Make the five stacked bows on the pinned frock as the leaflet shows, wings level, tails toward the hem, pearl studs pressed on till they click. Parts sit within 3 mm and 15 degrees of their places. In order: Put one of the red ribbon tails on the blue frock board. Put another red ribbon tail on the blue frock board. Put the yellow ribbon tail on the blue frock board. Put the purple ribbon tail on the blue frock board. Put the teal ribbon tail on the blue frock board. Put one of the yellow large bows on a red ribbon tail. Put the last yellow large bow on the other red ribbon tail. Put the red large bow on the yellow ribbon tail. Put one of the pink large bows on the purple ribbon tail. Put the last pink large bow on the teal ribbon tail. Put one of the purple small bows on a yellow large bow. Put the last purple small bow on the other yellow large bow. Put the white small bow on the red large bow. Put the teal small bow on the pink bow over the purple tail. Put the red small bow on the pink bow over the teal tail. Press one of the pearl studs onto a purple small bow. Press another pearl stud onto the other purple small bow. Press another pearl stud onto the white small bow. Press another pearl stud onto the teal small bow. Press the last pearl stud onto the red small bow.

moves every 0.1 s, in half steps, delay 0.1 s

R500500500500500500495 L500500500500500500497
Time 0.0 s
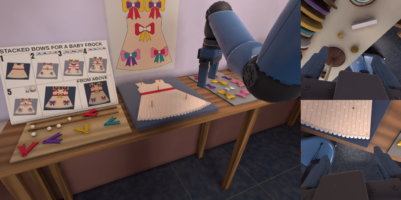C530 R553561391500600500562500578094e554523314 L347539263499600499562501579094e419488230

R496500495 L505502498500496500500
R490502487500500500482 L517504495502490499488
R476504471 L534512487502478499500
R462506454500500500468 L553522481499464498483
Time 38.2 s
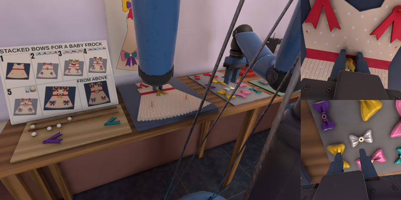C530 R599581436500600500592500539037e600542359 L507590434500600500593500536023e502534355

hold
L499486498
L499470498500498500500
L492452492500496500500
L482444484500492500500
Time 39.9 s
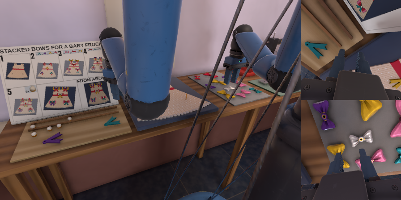C530 R599581436500600500592500539037e600542359 L463579394501600500542499591027e497541325

L422500428498460501507
L420502428499458503500
L420504428499460503500
L419504427498464501500
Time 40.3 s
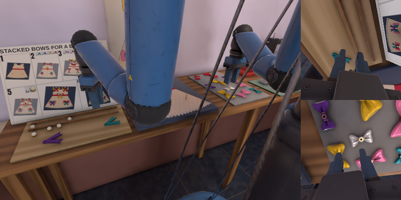C530 R599581436500600500592500539037e600542359 L443579376500600501509499600024e497541321

L419504427498464501500
L420504428498462501500
L418504429498462501500
L420504428499462503500
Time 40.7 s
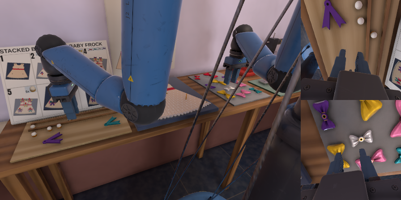C530 R599581436500600500592500539037e600542359 L426580359501600500480500598024e492541323

L426504432499464503500
L435504442498470501500
L451502458498478501500
L469500474498486501500
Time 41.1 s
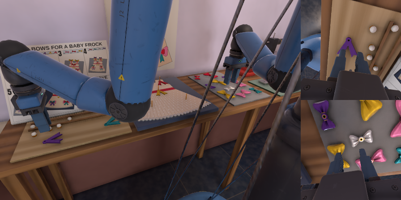C530 R599581436500600500592500539037e600542359 L411581346501600500457500590024e484540323

L486500489
L497500497
hold
hold
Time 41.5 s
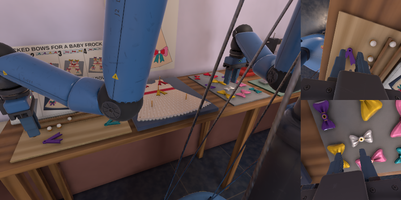C530 R599581436500600500592500539037e600542359 L408581344500600500453500588024e483540323

L500512500
L502526499
L504540500
L503548501
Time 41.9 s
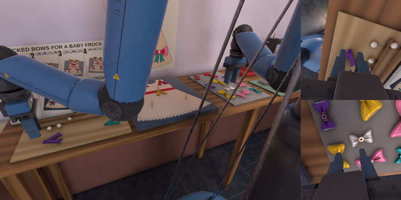C530 R599581436500600500592500539037e600542359 L408585343500600500453500588024e484540323

L500542500
L500528500
L500514500
hold
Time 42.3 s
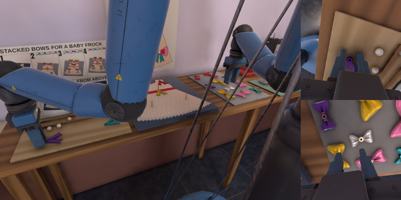C530 R599581436500600500592500539037e600542359 L409593344500600500453501588024e485540323

hold
L500500500501500502476
hold
hold
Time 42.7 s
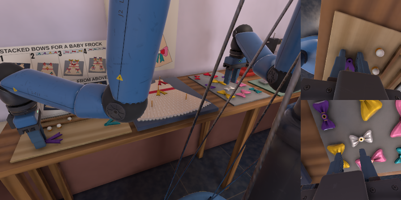C530 R599581436500600500592500539037e600542359 L408593344500600500453500588024e485540322

hold
hold
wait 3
L500488500
L500472500
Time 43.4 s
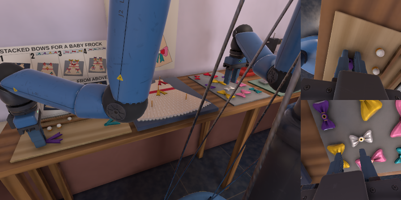C530 R599581436500600500592500539037e600542359 L409593344500600500453500588014e485540322

L503452501
L511438506499502498500
L533450520499518498500
L556474537500536500500
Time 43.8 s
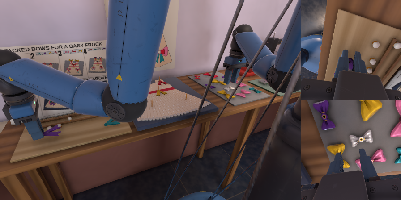C530 R599581436500600500592500539037e600542359 L410584344500600500454500589014e485540323

L573490546500546500500
L582496551502548499500
L587498553501548497500
L587500553501550497500
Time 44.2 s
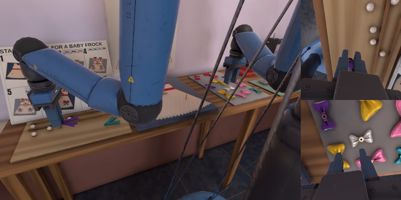C530 R599581436500600500592500539037e600542359 L425580354499600500484500599014e494541321

L585500552502550499500
L583500553502548499500
L585500554502548499500
L587500553500550500500
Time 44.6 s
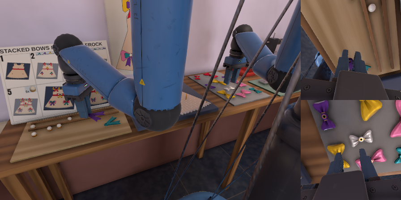C530 R599581436500600500592500539037e600542359 L443579365499600500521500598014e503541316

L585500554499552498500
L585500554501552497500
L585500552501550497500
L583500553501546497500
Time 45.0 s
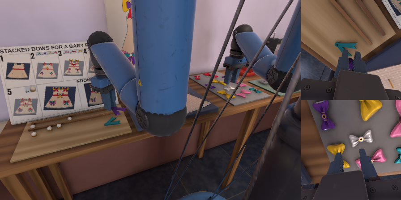C530 R599581436500600500592500539037e600542359 L465579378499600499561501579014e504541312

L583500555502546499500
L585498554502548499500
L578498548501544497500
L564500541501536497500
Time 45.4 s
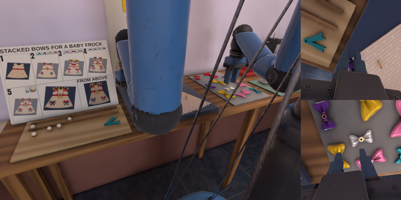C530 R599581436500600500592500539037e600542359 L481579389499600500583501556014e501541315

L544500531501526497500
L528500518499516498500
L512500508500508500500
L503500501
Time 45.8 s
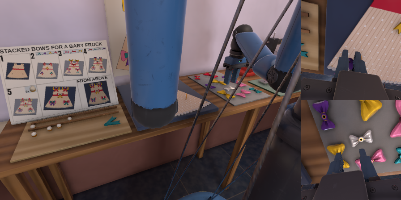C530 R599581436500600500592500539037e600542359 L492579396500600500593500537014e500542320

hold
hold
L512502501
L521506504
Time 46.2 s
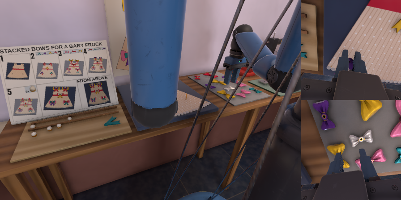C530 R599581436500600500592500539037e600542359 L493579396500600500593500536014e500542319

L528508505
L531508506
L519510504
L505510502
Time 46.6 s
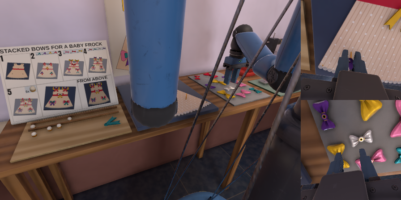C530 R599581436500600500592500539037e600542359 L498581397499600500593501536014e500542320

L500508500
L500508500
L500514500
L500524500
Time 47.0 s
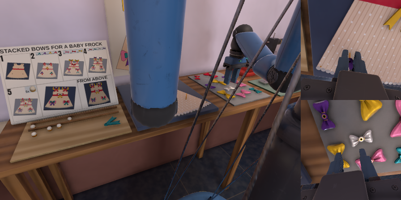C530 R599581436500600500592500539037e600541359 L499583397500600500593500536014e500541320

L500528500
L500526500
L500520500
L500514500
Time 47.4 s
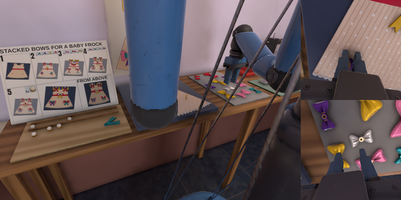C530 R599581436500600500592500539037e600542359 L499589397500600500593500536014e500542318

hold
L500502500
hold
hold
L500500500499500498515
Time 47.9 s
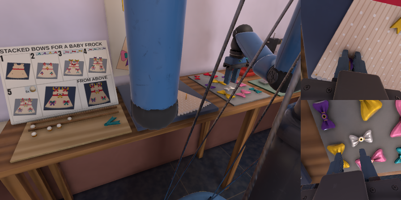C530 R599581436500600500592500539037e600542359 L499590397499600500593500536014e500542318

L500500500499500498510
L500502500500500500500
hold
hold
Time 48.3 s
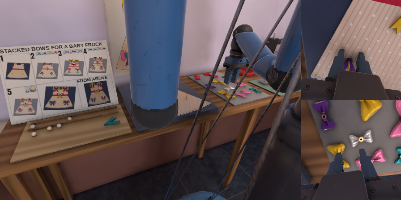C530 R599581436500600500592500539037e600542359 L499590397500600500593500536024e500542318

hold
hold
hold
L500490500
L499476498
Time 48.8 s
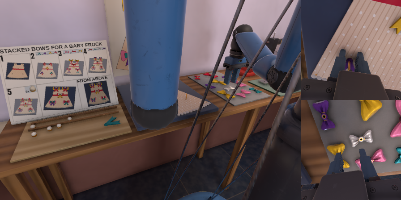C530 R599581436500600500592500539037e600542359 L499590397500600500593500536024e500542318

L496454500
L491442495500496500500
L477460482500472500500
L458486470500446500500
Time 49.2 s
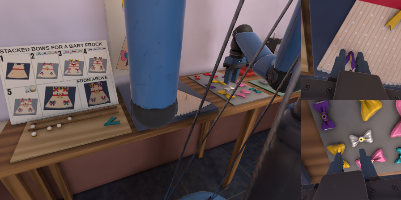C530 R599581436500600500592500539037e600542359 L498581396500600500593500538024e500542319

L446498463498432501500
L443500460498430501500
L443500460500430500500
L445500459500430500500
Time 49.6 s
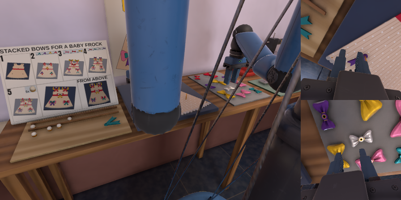C530 R599581436500600500592500539037e600542359 L487579389500600500565500576024e501541314

L445500461498430501500
L446502463498430501500
L447502464499432503500
L446502463499434503500
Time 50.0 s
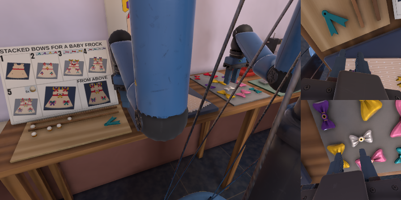C530 R599581436500600500592500539037e600542359 L475579380501600500516500599024e504541309

L443504460498434501500
L440506459500434500500
L444506462500436500500
L452506467498444501500
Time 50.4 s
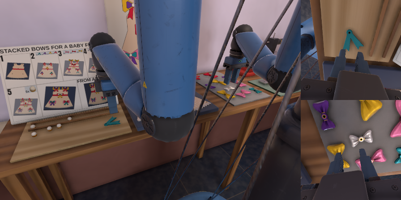C530 R599581436500600500592500539037e600542359 L460580370501600501459500591024e508541309

L465504476499460503500
L480502485499476503500
L490500493498488501500
L497500499
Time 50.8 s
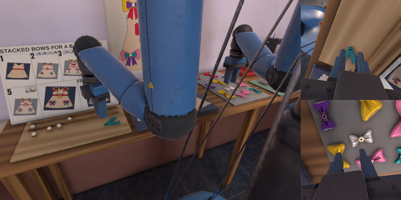C530 R599581436500600500592500539037e600542359 L454581365500600500436500577024e508541310

hold
hold
L500512500
L502526499
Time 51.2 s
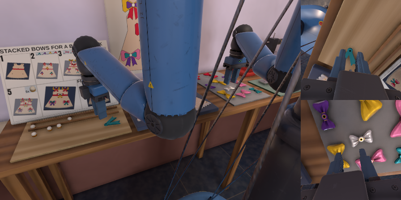C530 R599581436500600500592500539037e600542359 L454581365500600500435500576024e508541311

L503538501
L501546502
L500542500
L500530500
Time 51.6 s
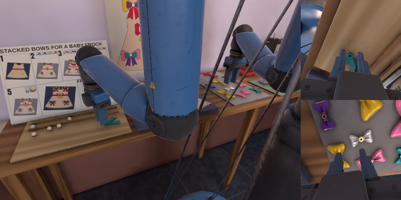C530 R599581436500600500592500539037e600542359 L454589365500600500435500576024e509541310

L500514500
hold
hold
L500500500500502500476
